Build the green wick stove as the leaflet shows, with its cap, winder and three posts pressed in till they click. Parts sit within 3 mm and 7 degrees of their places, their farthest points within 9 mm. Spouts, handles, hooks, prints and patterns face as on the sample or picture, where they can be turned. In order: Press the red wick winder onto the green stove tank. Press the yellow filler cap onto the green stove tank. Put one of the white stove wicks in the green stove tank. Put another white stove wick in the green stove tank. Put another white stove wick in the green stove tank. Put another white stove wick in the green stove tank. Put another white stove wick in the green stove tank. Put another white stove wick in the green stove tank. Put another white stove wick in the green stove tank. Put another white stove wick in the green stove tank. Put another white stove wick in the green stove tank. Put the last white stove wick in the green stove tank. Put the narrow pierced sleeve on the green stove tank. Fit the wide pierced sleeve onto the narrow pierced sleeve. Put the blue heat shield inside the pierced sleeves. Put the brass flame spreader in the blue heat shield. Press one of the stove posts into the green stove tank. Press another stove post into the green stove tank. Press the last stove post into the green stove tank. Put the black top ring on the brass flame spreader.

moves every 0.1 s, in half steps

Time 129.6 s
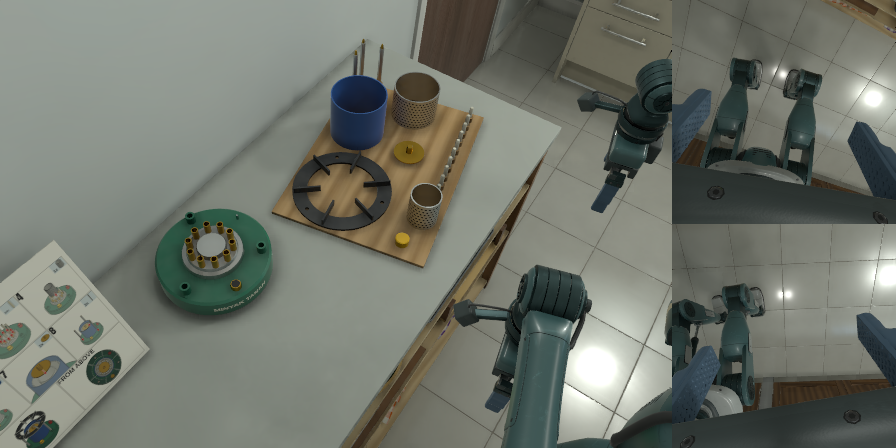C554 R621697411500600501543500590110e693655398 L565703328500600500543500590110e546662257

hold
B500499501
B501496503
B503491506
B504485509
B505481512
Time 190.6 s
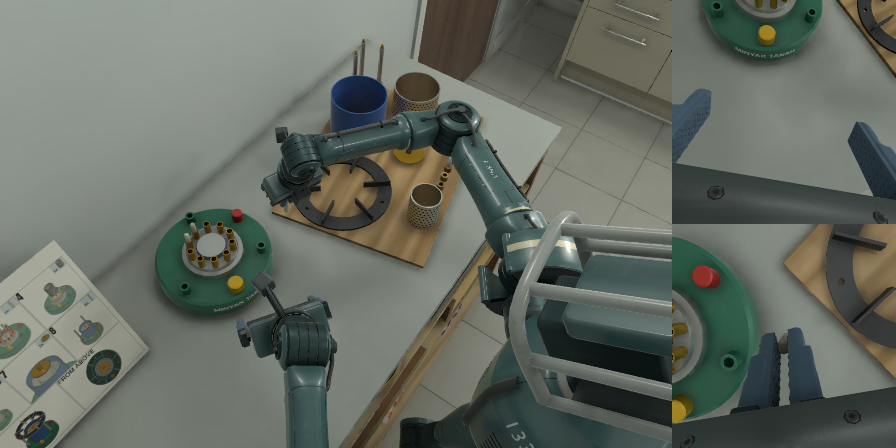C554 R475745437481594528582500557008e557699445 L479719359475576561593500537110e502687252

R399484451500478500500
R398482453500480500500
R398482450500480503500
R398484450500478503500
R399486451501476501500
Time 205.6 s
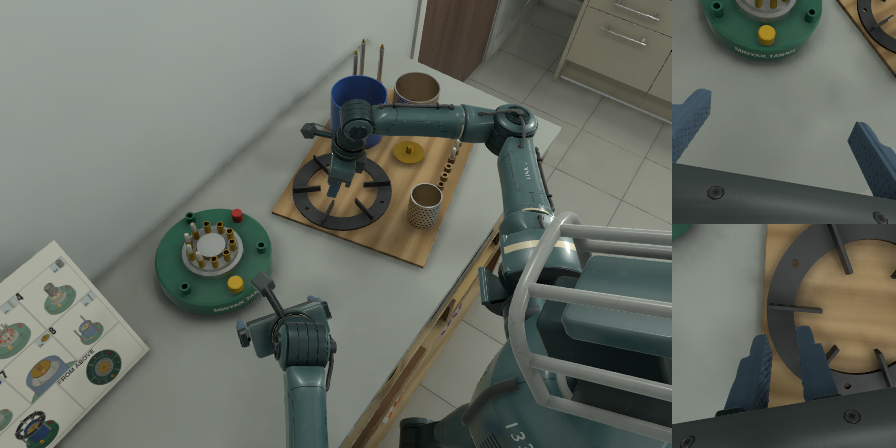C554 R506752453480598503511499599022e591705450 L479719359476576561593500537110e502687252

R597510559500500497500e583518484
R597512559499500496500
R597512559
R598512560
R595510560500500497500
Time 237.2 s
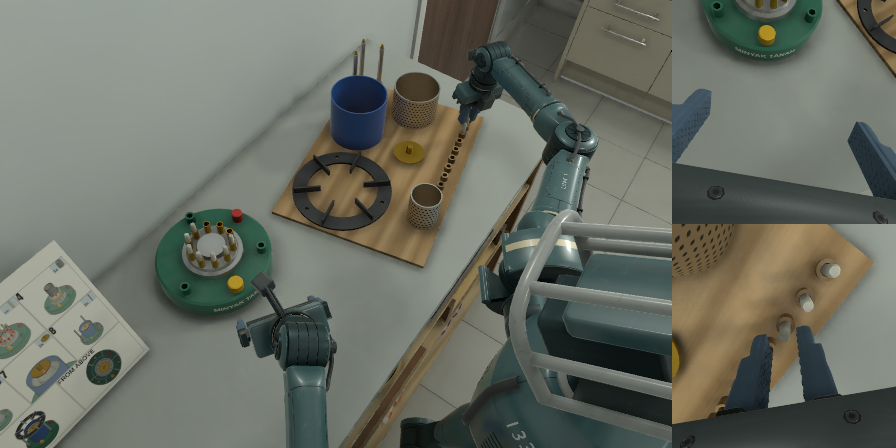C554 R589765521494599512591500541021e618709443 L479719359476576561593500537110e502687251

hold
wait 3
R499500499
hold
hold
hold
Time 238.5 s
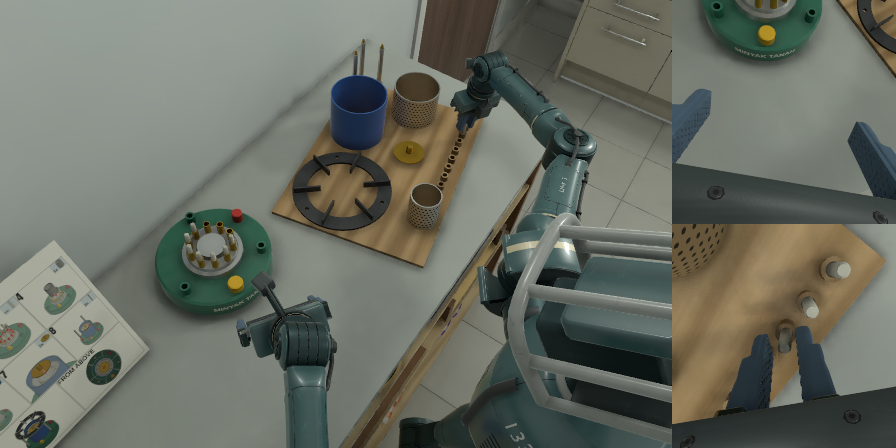C554 R589772520494599513592500540015e618712442 L479719359476576561593500537110e503688252

R500508500
R500502500
R500498500
R500486500
R499470499
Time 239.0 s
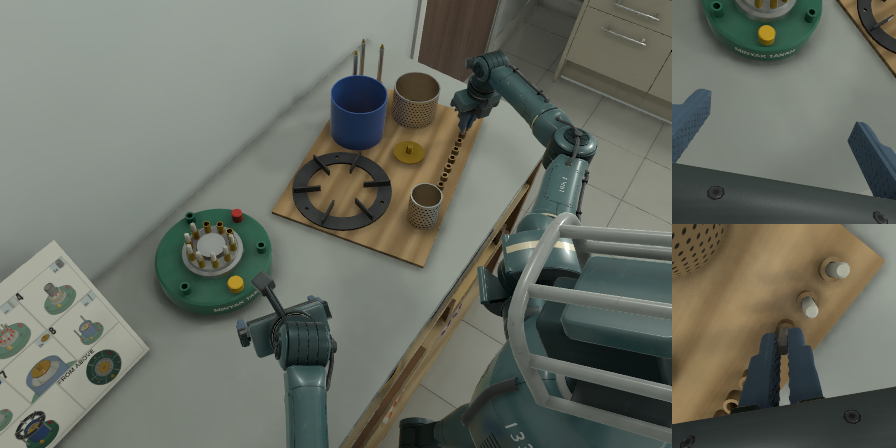C554 R589770520494599513592500540008e618712442 L479719359476576561593500537110e502688252

R489458492
R473454482500498500500
R447460465500488500500
R423468450500476500500
R410476440499472499500
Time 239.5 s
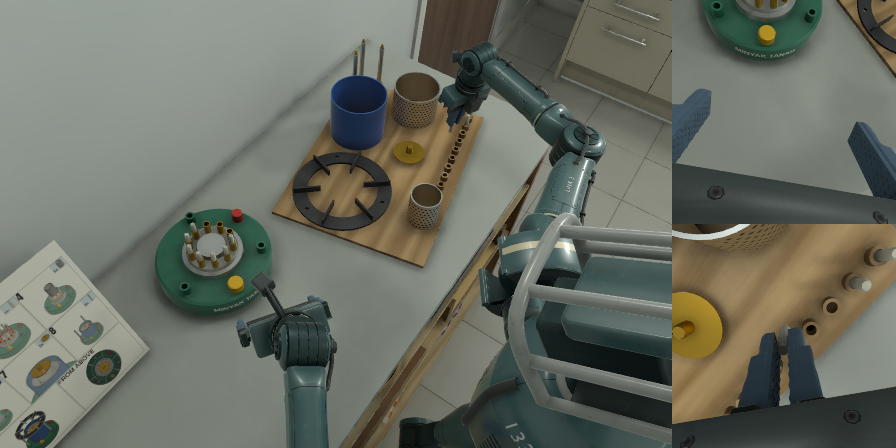C554 R577760512493599513587500550008e621709441 L479719359476576561593500537110e502688252

R406480438499474499500
R406482438499474501500
R406484438499474501500
R406484438499474501500e473502513
R405484437500474500500e469504514
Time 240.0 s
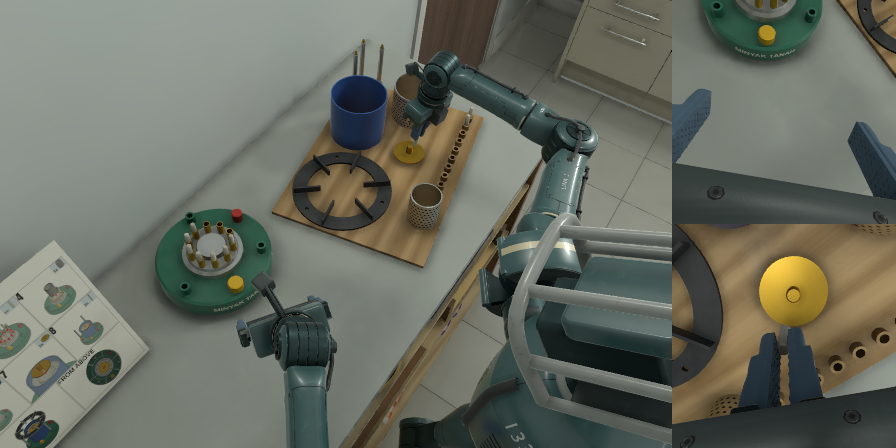C554 R552756496490599511573500569008e617708443 L479719359476576561593500537110e502688252

R406484438500476500500
R406486438500476500500
R406484438499474501500
R406484438499474501500
R406484438500476500500
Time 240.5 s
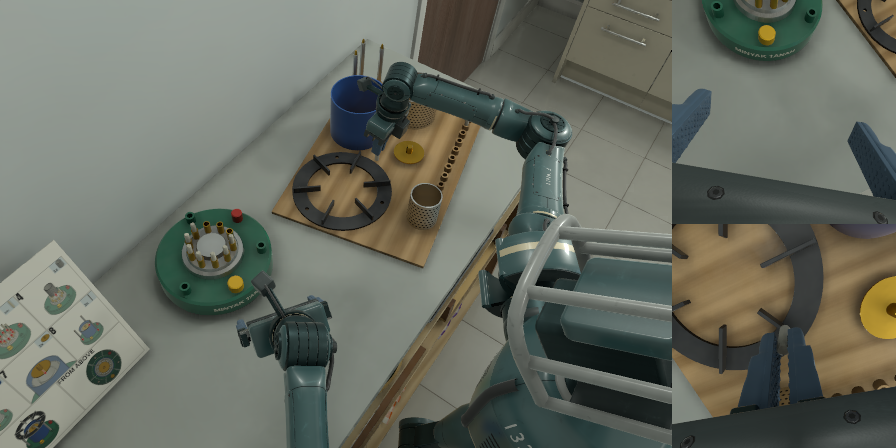C554 R527751480488599508555500583008e605707448 L479719359476576561593500537110e503688252

R406484438500476500500
R406484438500474500500
R408484440500474500500
R408484440500474500500
R406484438499474501500
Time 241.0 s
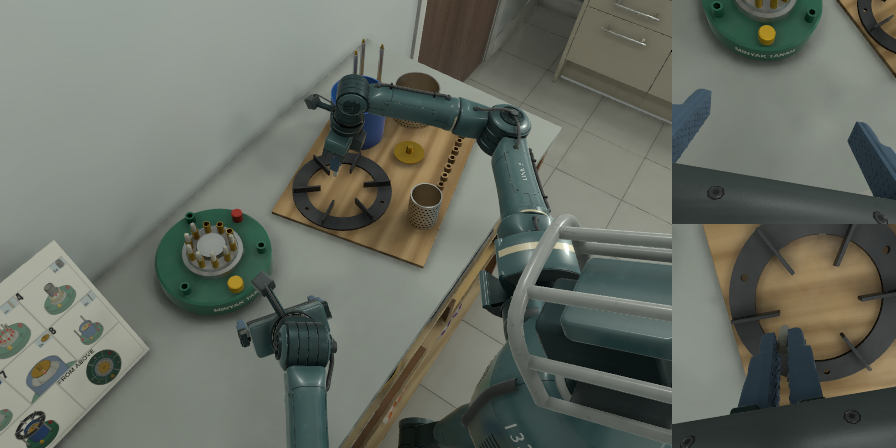C554 R503747463487599505534500594008e586705450 L479719359476576561593500537110e503688252

R406484438499476501500e414488494
R406484438500476500500e412482487
R406484438500474500500
R406484438501474501500
R406484438501476501500
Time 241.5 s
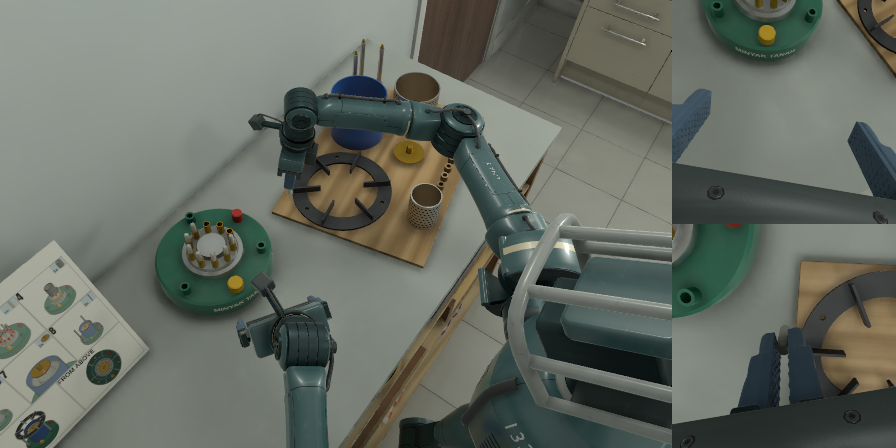C554 R480743449486599502514500599008e562702447 L479719359476576561593500537110e503688252

R408484440500476500500
R406484438500474500500
R408488440500474503500
R412494441500474503500
R422502448500476500500
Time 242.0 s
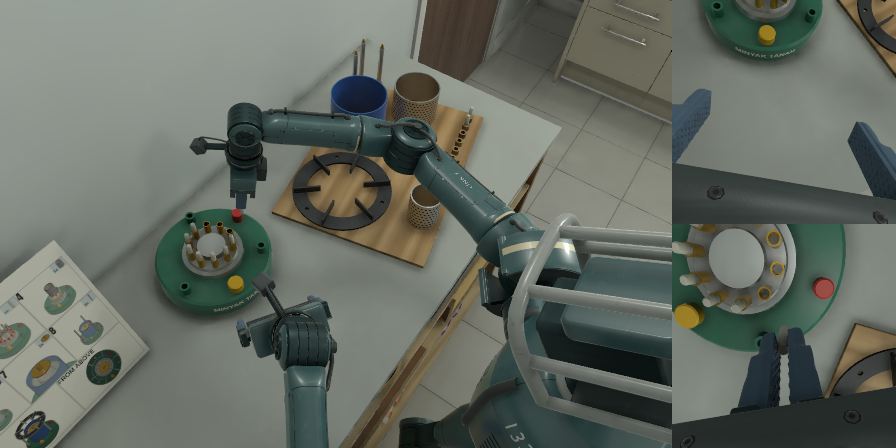C554 R454740431486599498489500599008e538700435 L479719359475576561593500537110e503688252

R445512465500486500500
R469518480
R489514494
hold
hold
hold
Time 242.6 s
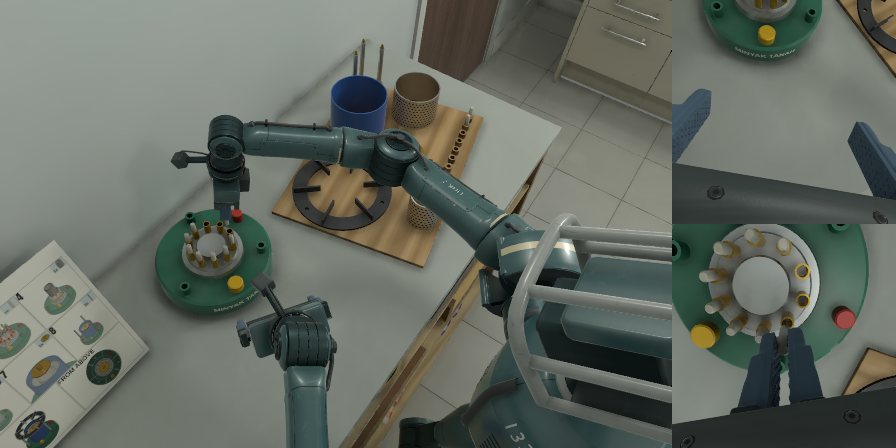C554 R448743427486599497485500599008e530700428 L479719359476576561593500537110e503688252

hold
R501516501501500499500e504498501
R501532501
R501536501
R501532501
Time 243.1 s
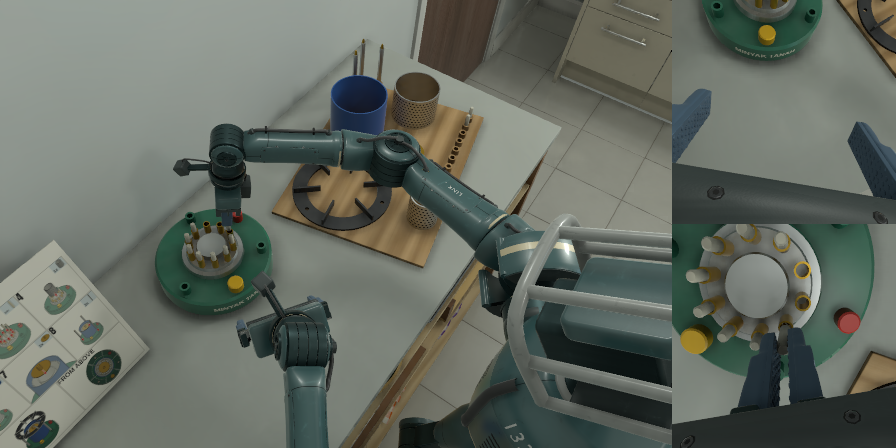C554 R448749428487599498485500599008e531701428 L479719359476576561593500537110e503688252

R500530500
R501532499
R500532500
R500532500
R500522500
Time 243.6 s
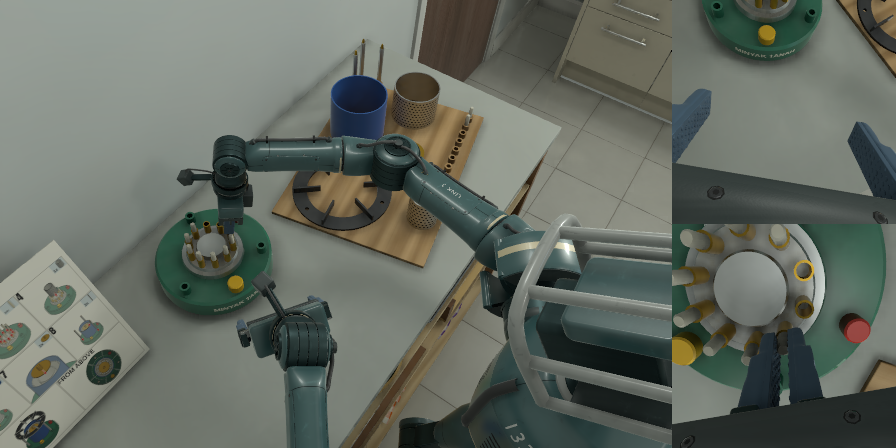C554 R449756428486599498485500599008e531705429 L479719359476576561593500537110e503688252

hold
R500506500
hold
R500506500501500499510
R500504500
R500502500
R500496500
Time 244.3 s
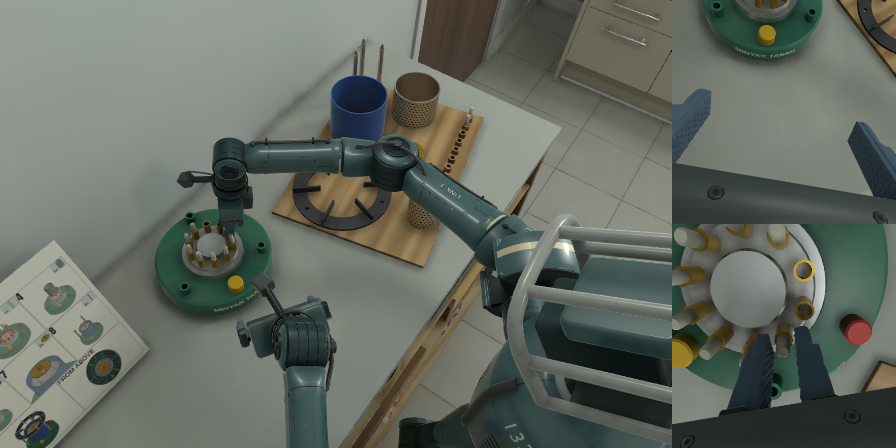C554 R449757428487599499485499599018e531705429 L479719359476576561593500537110e503688252

R499492499
R499482499
R501468501
R510456507
R521454515500502500503
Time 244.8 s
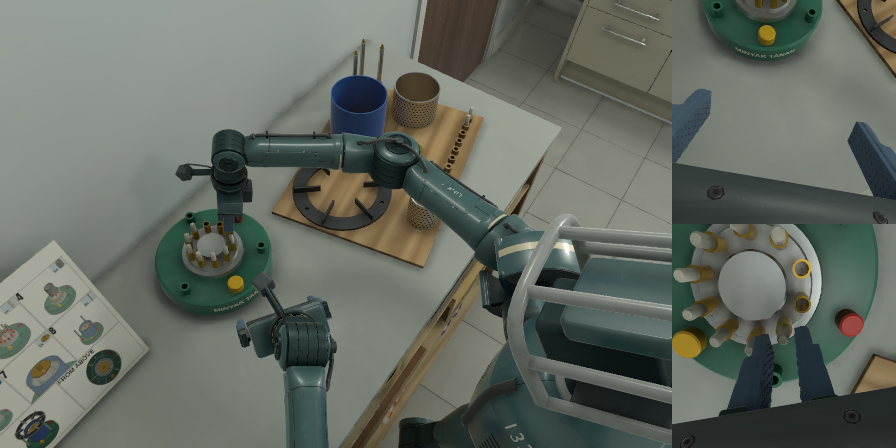C554 R449750428487599499485499599018e532703429 L479719359476576561593500537110e503688252

R545464531500512500500
R568478548500522503500
R585490562500530503500e587496560
R591498564500532503500
R595502566500532500500
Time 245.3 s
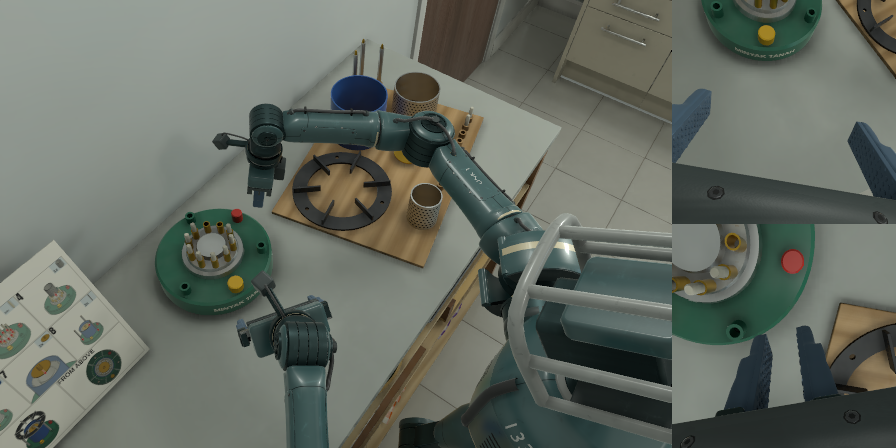C554 R464745439485599501502499600021e550701442 L479719359476576561593500537110e503688252

R595502566500530500500
R595502566499530501500
R595504566499530501500
R597504567500530500500
R594502567501530501500
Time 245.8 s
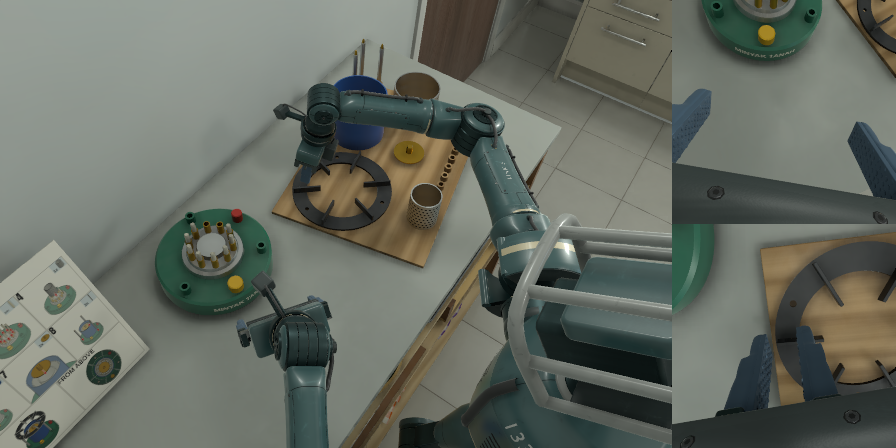C554 R492746458484599506532499595021e575704450 L479719359476576561593500537110e503688252

R595502566501530501500
R595502566499530501500
R597502567499530501500
R594502567501530501500
R594502567501530501500
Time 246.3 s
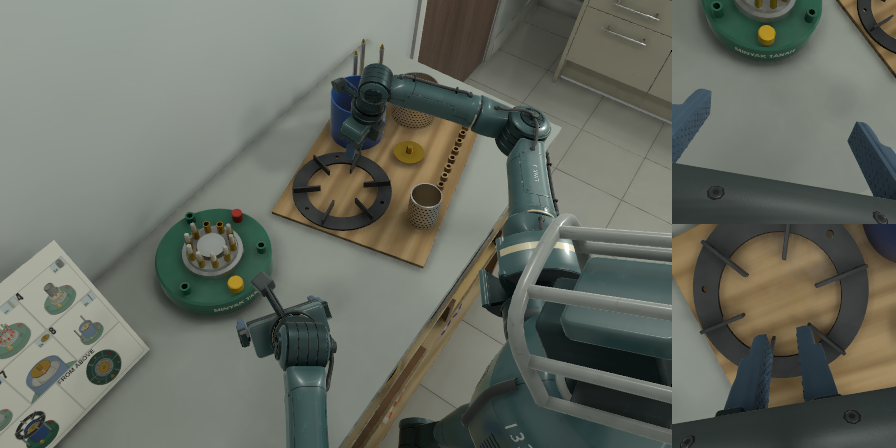C554 R515746474484598510554500584021e597706449 L479719359476576561593500537110e503688252

R597502567501530501500e565512485 Le500498500
R597502567501530501500e556512485
R597504567503530500500e554512483
R597504567503530500500
R597502567501530501500
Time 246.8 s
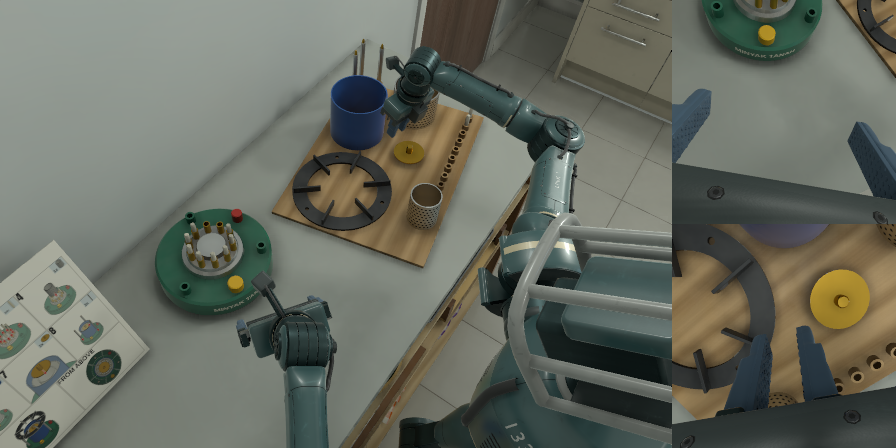C554 R540747492487598516575500566021e612708445 L479719359476576561593500537110e503688252

R595502569501530501500
R595502569503530500500
R595502566503530500500
R595504566503532500500e516504493
R597510567501534501500e506508497
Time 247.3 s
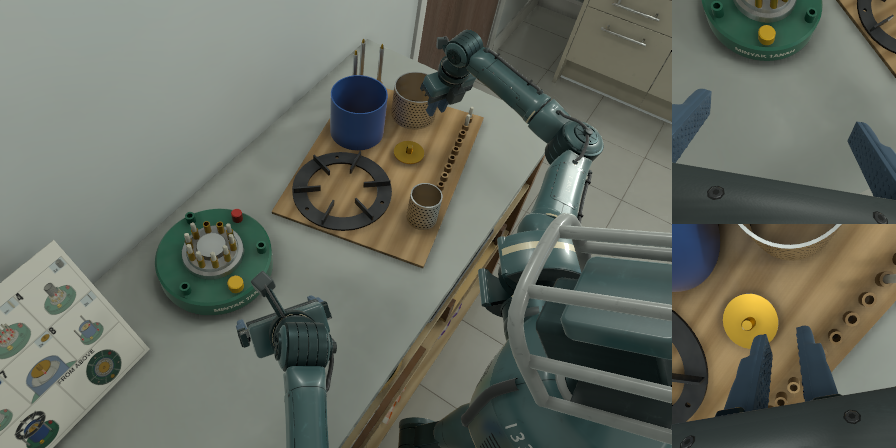C554 R568747511491597521592500540021e619708442 L479719359476576561593500537110e503688252

R592516566501534501500
R582526559503532500500
R573538549503528500500
R555552541503518500500
R544564532
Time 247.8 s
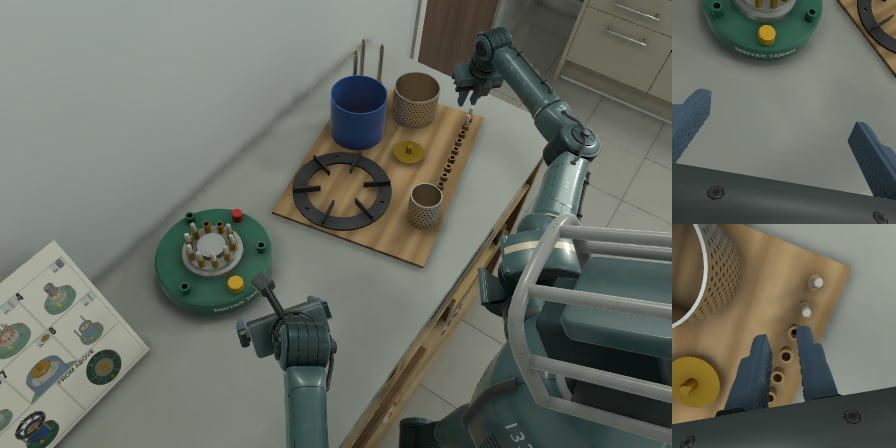C554 R589756525496597523599501515021e618710443 L479719359476576561593500537110e503688252

R526558520
R511544508
R501522501
hold
hold
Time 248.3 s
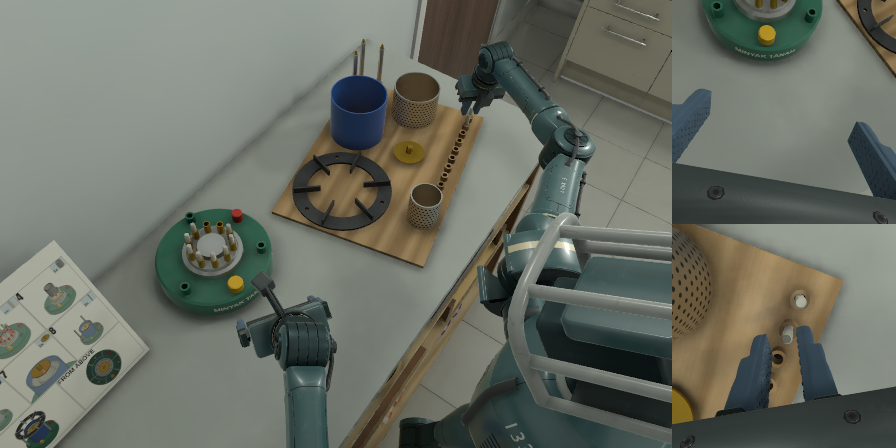C554 R592765528496597524599500515021e617712443 L479719359476576561593500537110e503687252

R501516499
R503530500
R501532501
R500526500500500500479
R500516500
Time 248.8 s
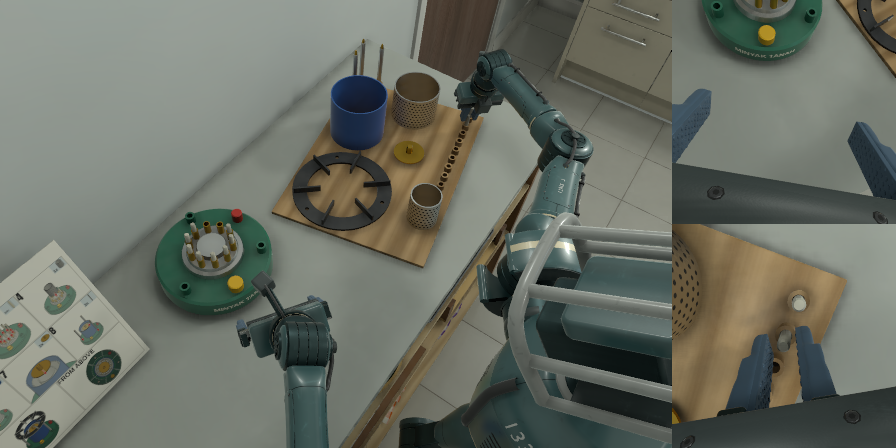C554 R593771528496597524599500515015e617714443 L479719359476576561593500537110e503687252

R500508500
hold
R500498500
R500486500
R497470497
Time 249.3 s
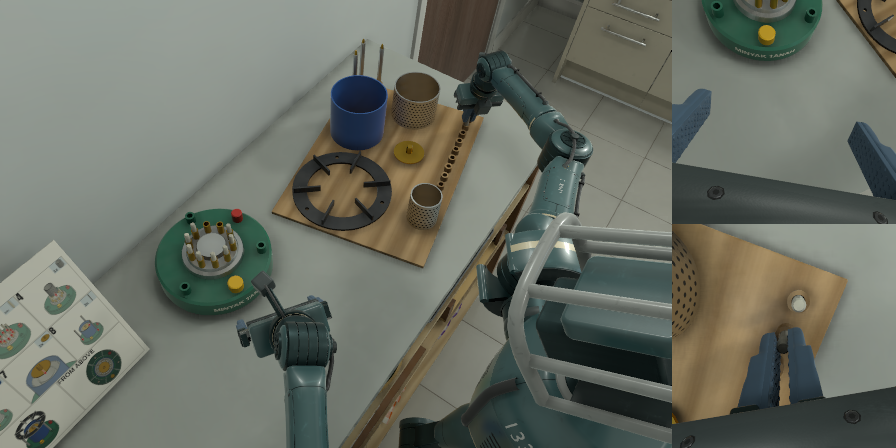C554 R593771528496597524599500515009e617714443 L479719359476576561593500537110e503688252

R484458490
R467452479500498500500
R442458462500486500500
R418468447500474500500
R403476439500472500500
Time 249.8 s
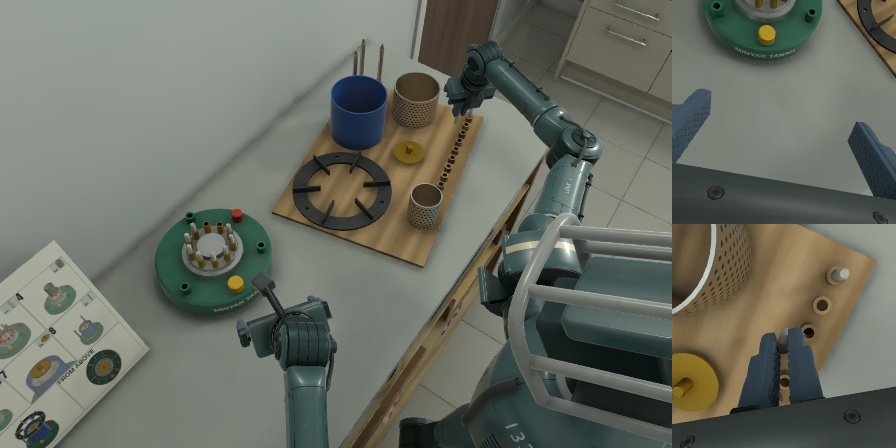C554 R581760520494597524597500524009e620711441 L479719359476576561593500537110e503688252

R401482439500474500500e499502501
R401486436499474501500e487506507
R399484437499474501500
R399484437500474500500
R402486437499474499500
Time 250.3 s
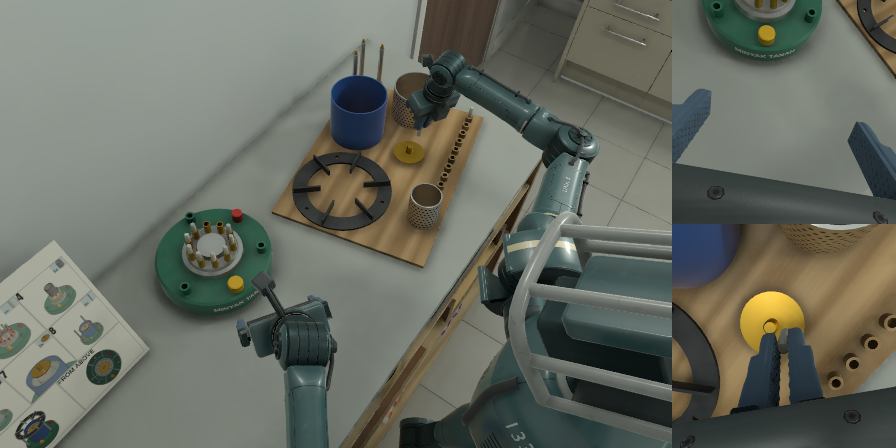C554 R557756506489597523590500544009e618711443 L479719359476576561593500537110e502687252

R402484437497476500500
R402484437499476501500
R401484436500474500500e452498517
R402484437500474500500
R401484439500476500500
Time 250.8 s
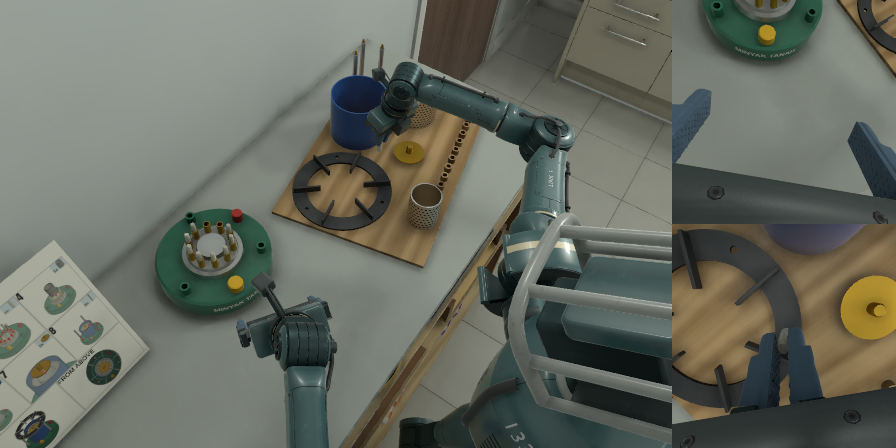C554 R529752487484597519576500565009e606709447 L479719359476576561593500537110e503688252

R402484437500476500500
R402484437499476501500
R402484437499476501500
R402484437500474500500
R402484437500474500500
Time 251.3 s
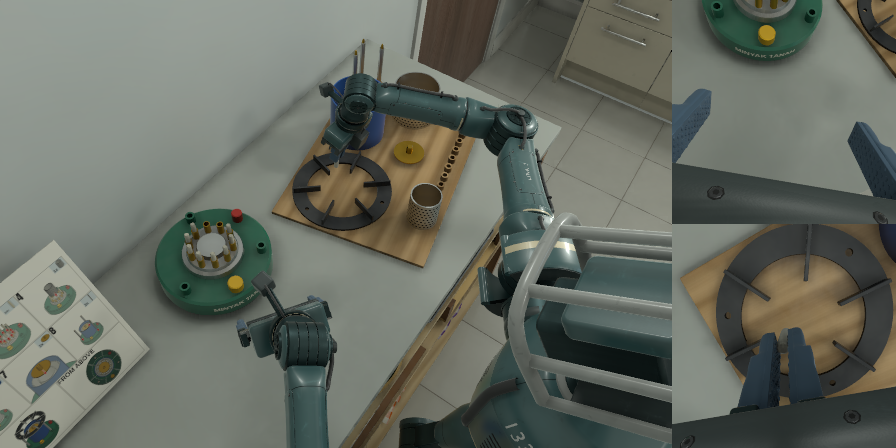C554 R506748472481597515561500579009e587705450 L479719359476576561593500537110e503687252

R402484437500476500500
R402484437500476503500
R402484437500476503500
R402484437500474500500e409480478
R402484437500474500500
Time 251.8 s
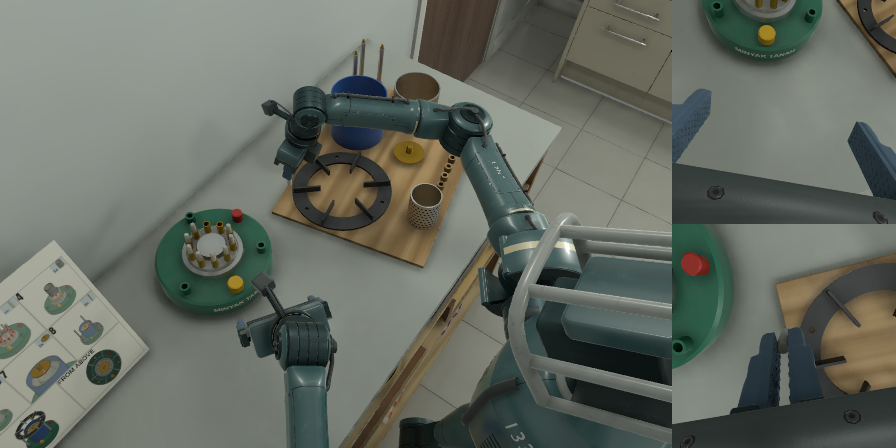C554 R477744454478597509540500592009e564701447 L479719359475576561593500537110e503687252

R401482439501476501500
R402486437500476500500
R402486437500474500500
R406492438500474503500
R415502444500476503500
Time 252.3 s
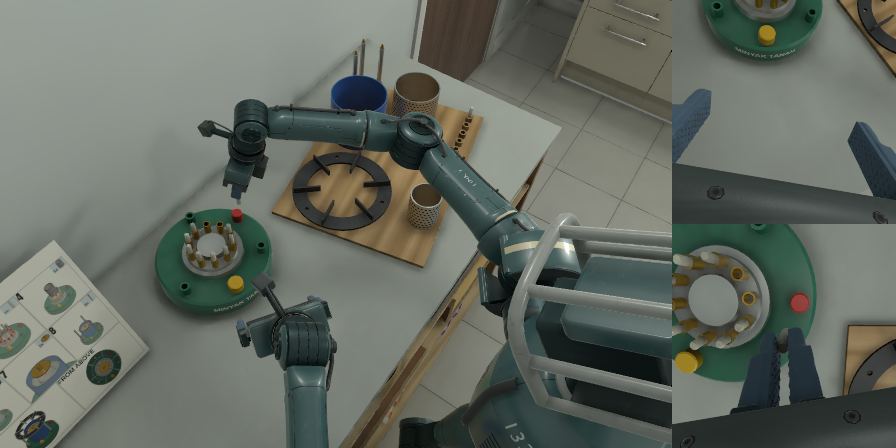C554 R451740437476597504517500598009e539698435 L479719359476576561593500537110e503687252

R439512462501484501500
R464518479
R487514493500500500500
hold
hold
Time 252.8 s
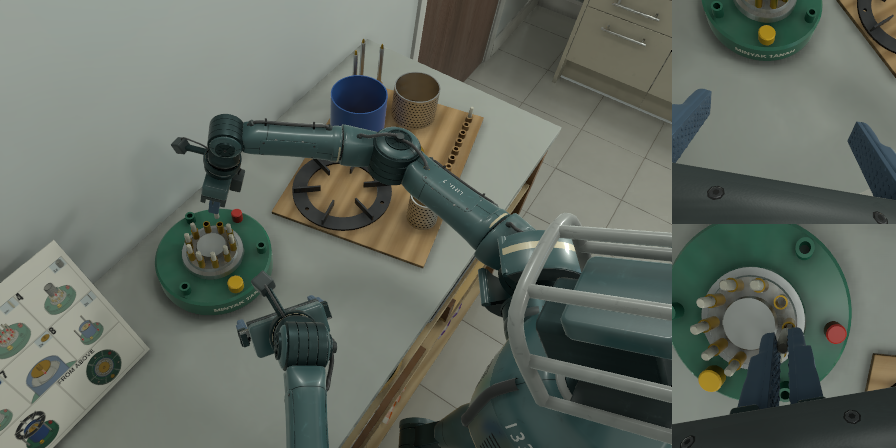C554 R443743432476597503511500599009e530699428 L479719359476576561593500537110e503688252

hold
hold
hold
R501500501
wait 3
R501516501e503498503
R501532501
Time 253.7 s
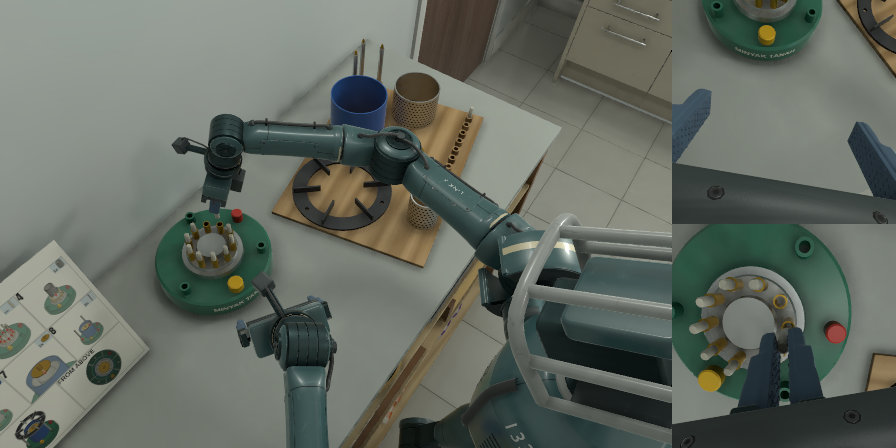C554 R443744432476597503511500599009e531699428 L479719359476576561593500537110e503688252

R500536503
R500532500
R500532500
R500532500
R500532500
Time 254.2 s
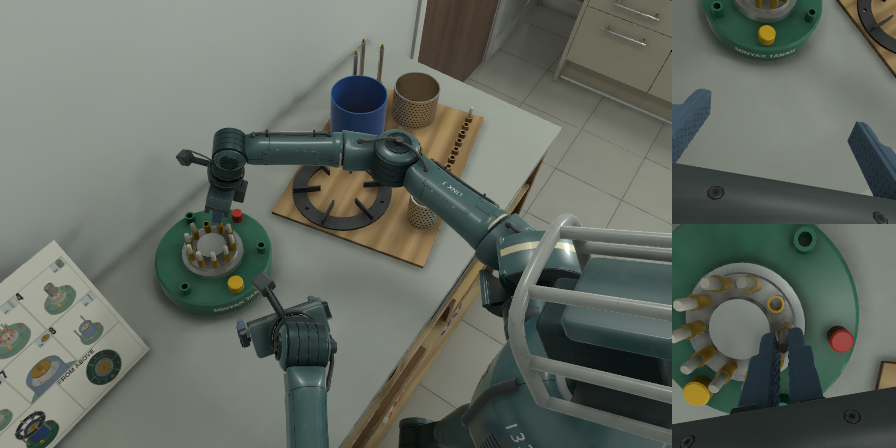C554 R443751432476597502511500599009e531702429 L479719358476576561593500537110e503688252

R500532500
R500522500
R501512501
hold
hold
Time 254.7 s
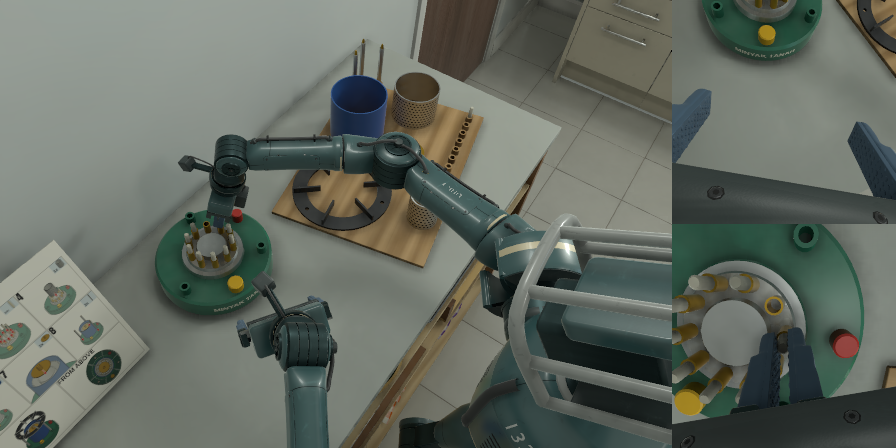C554 R443756432475597503511500599009e532704429 L479719358476576561593500537110e503688252

R499506501501500499510
R499504501
R500500500
R501492499
R500480500
